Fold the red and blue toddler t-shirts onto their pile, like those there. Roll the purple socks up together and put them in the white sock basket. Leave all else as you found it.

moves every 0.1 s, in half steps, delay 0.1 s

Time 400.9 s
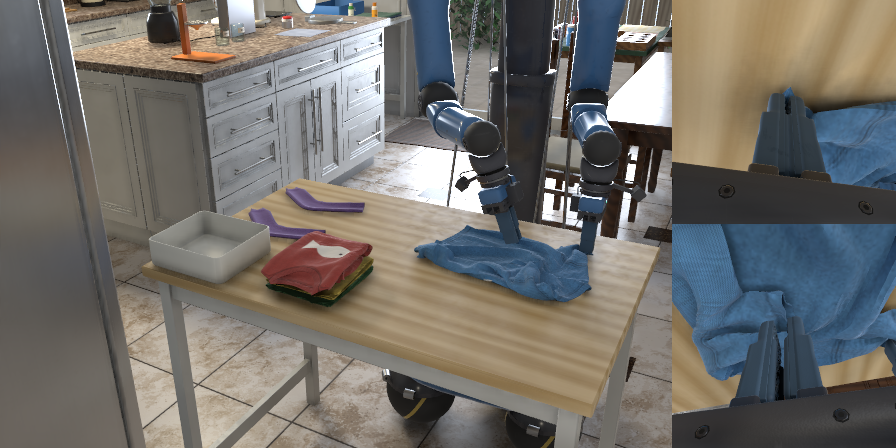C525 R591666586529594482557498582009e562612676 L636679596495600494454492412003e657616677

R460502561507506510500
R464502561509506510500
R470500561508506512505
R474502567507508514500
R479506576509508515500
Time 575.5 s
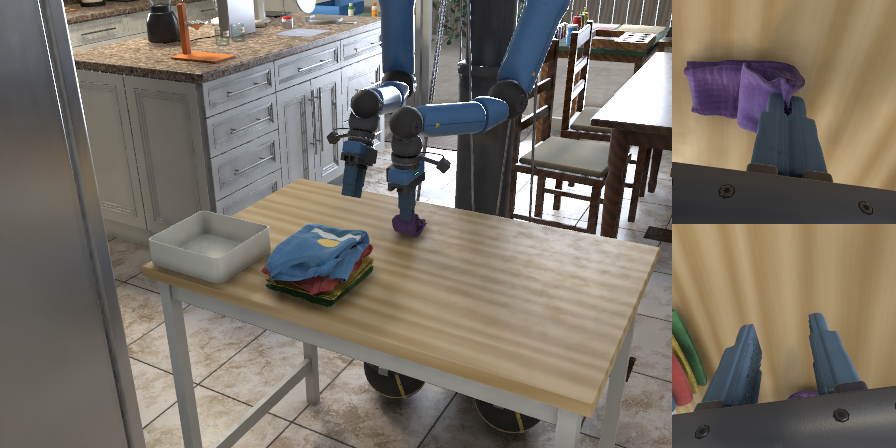C525 R506666654480591463543542580040e545618751 L539668625501600501445502416004e605611668

L505496509482498512500
L506498511482498512500
L506498511482498512500
L506498511482496512500
L506500511480496511500
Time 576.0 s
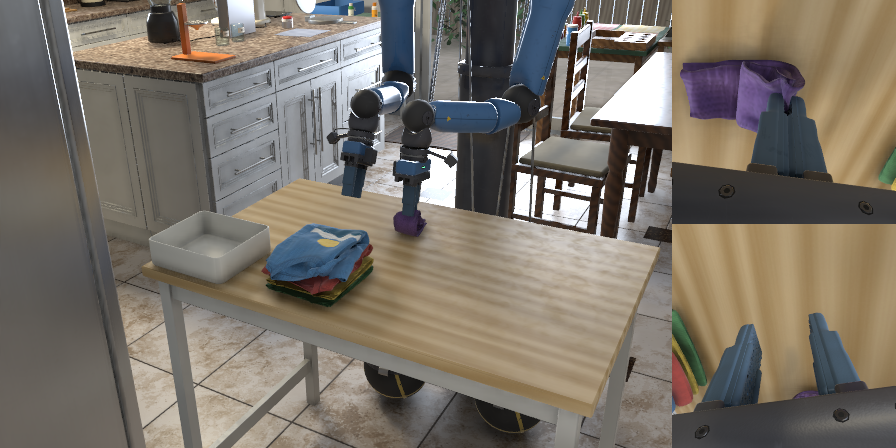C525 R506666654480591463543542580040e545618751 L540667627490598484448481417004e615616676

L506502511480498511500
L506500511480498511500
L507500510482498512500
L506500511482498512500
L506502511480498511500
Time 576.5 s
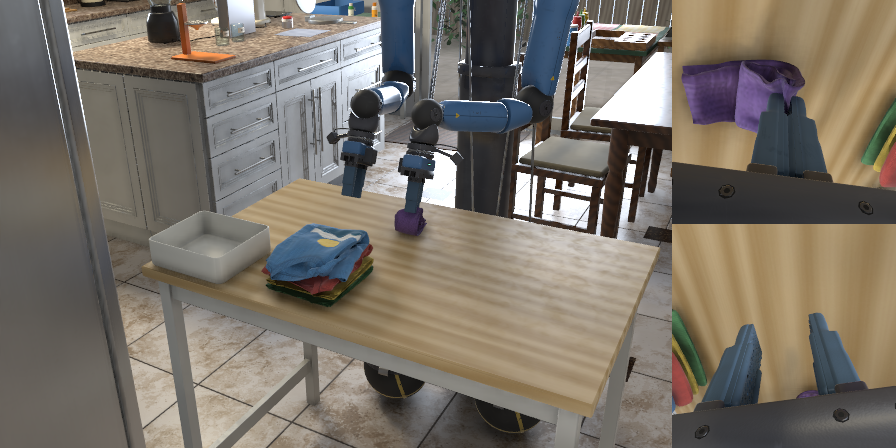C525 R506666654480591463543542580040e545618751 L542668630480592466454461421004e626618684

L506502511480496511500
L506502511482496512500
L506500511482498512500
L506502511483498510500
L506504511483498510500
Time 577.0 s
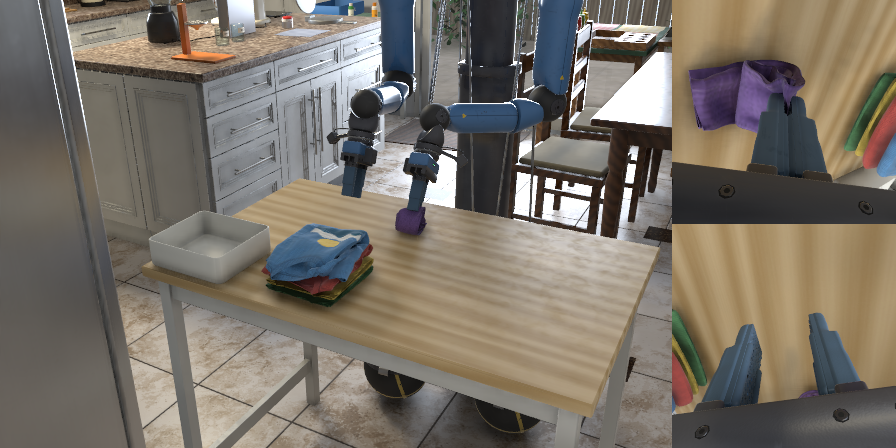C525 R506666654480591463543542580040e545618751 L544668634472581448461441429004e637619688

L506506511483498508500
L506506511483500508500
L506508511483500508500
L506508511483498510500
L506508511484498511500
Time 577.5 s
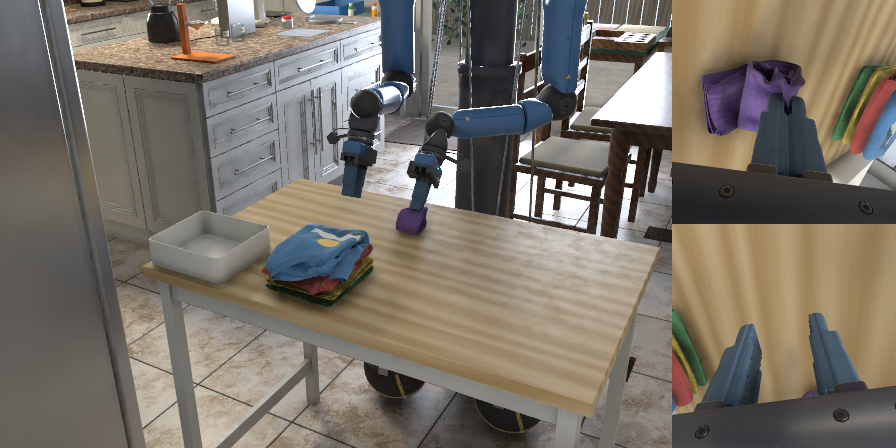C525 R506666654480591463543542580040e545618751 L545670637467570437467429438004e642618689

L507510510486500507500
L504506506491500505500
hold
hold
hold
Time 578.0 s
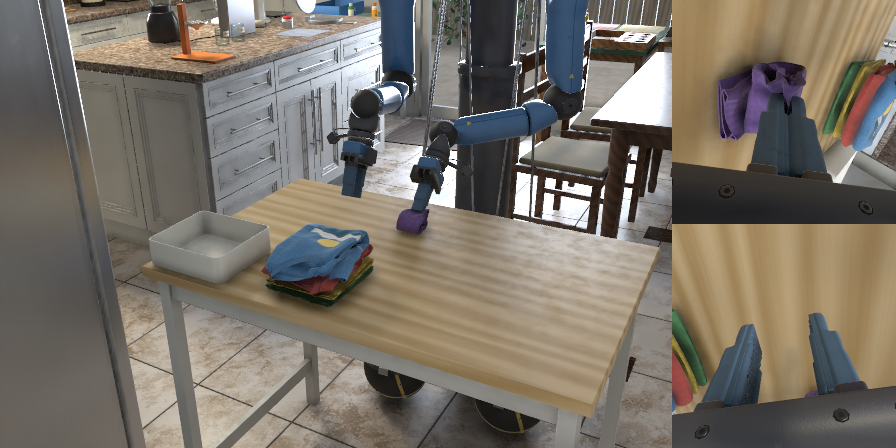C525 R506666654480591463543542580040e545618751 L546671639464562430472421445004e645618689

hold
L502502505
L504504511
L508506512
L507506510
L507506510
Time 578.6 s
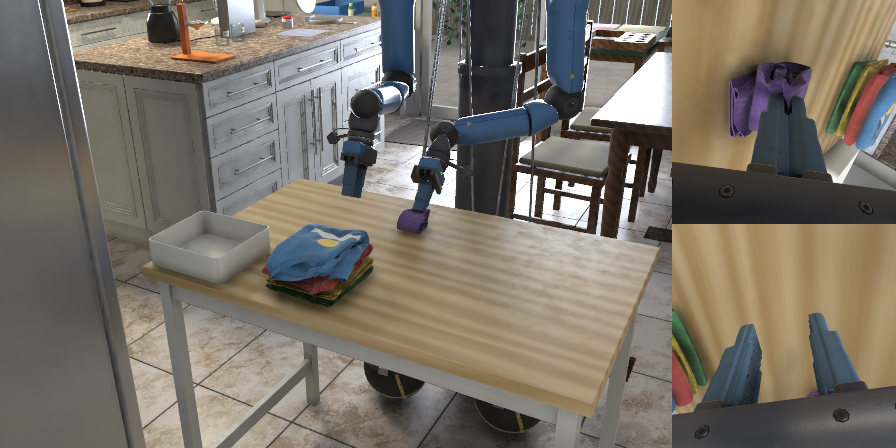C525 R506666654480591463543542580040e545618751 L547672641464562430472421445004e646618689

L505506509
L505506509
L503506508
L503506508
L504506506
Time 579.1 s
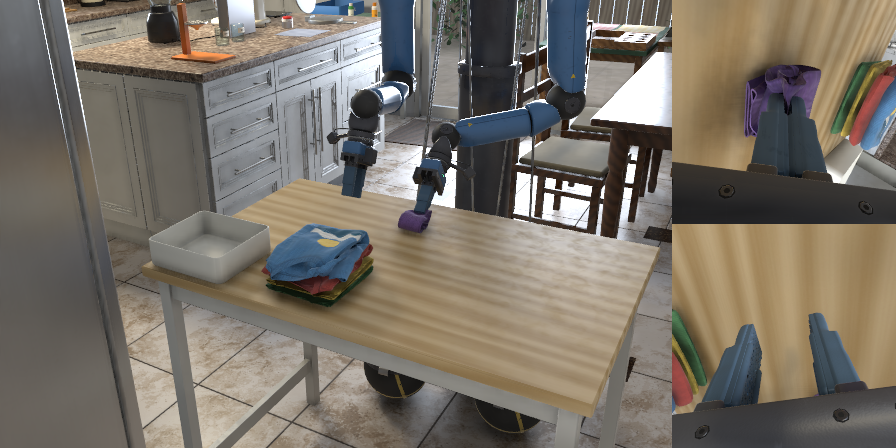C525 R506666654480591463543542580040e545618751 L548674643464562430472421445004e647618689

L504508506
L502508505
hold
hold
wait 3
R507502485511502494503
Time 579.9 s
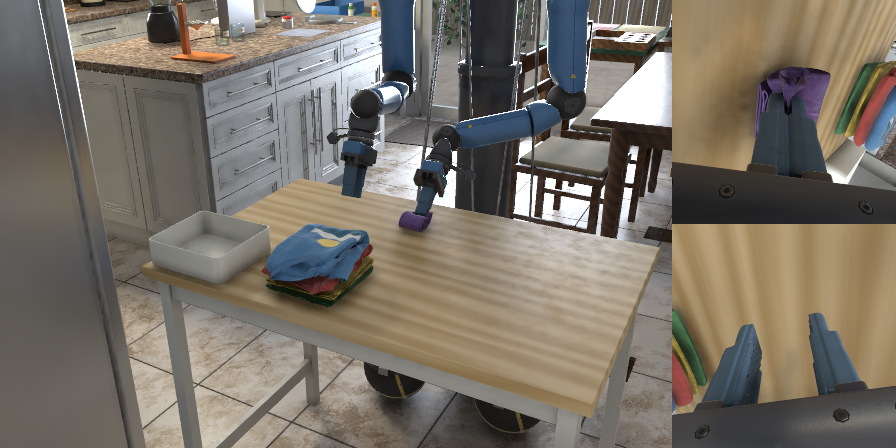C525 R506666654480591463543542580040e545618751 L549676644464562430472421445004e647618688

R514504473523502488506
R518502469526500485500
R520502470526500485509
R523502473528500486500
R526502476526502485503
